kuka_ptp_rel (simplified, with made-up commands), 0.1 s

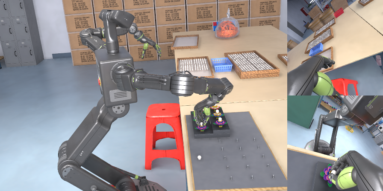R joints 98 56 -114 91 -51 86 65, 384 -278 71, -1 0 -100, -78 62 0, 5, tips 19 39 123, 21 61 126, 4 56 124, -12 53 122, -28 55 110. L joints 60 121 -49 124 104 -57 11, 314 456 253, 0 0 -100, -100 0 0, 96, tips 15 12 123, 21 -106 124, 4 -106 125, -13 -107 122, -28 -104 102. Torso joints 345. Base. Camera -154 -1725 815, 17 92 -35, 97 -21 -9

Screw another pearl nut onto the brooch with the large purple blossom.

R: PTP_REL {A1 0.02, A2 0.91, A3 0.00, A4 0.51, A5 0.33, A6 -1.56, A7 2.66}
R: GRIP(0.0)
R: SET_thumb({thumb_x -0.3, thumb_y -1.0, thumb_z 0.0})
R: SET_index({index_x 0.1, index_y 1.2, index_z 0.3})
R: SET_middle({middle_x -0.3, middle_y 2.0, middle_z 0.7})
